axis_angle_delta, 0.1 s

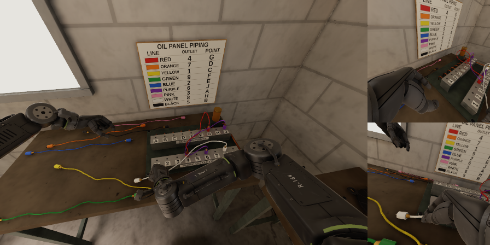R 393 138 40, 16 50 -85, 98 -1 18, 0, tips 13 34 106, 13 46 106, 5 38 53, -8 36 47, -18 35 43. L 512 303 177, -21 -63 -74, -97 20 10, 17, tips 13 -19 105, 13 -60 105, 5 -37 63, -9 -33 56, -18 -33 50. Base. Head 0 42. Camera 137 2 572, 74 0 -67, 0 -100 0

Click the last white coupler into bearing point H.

right position: -0.1 -0.8 -1.8; rotation: -0.26 -0.39 -0.88 0.2; thumb: 0.1 2.0 -0.8; index: 0.4 -2.0 -0.8; middle: 0.0 -0.1 0.0; ring: 0.0 0.0 0.0; little: 0.0 0.0 0.0
left position: 0.0 0.0 0.0; gripper: 1.7; thumb: 0.0 0.0 0.0; index: 0.0 0.0 0.0; middle: 0.0 0.0 0.0; ring: 0.0 0.0 0.0; little: 0.1 0.0 -0.1
base: 0.0 0.0 0.0
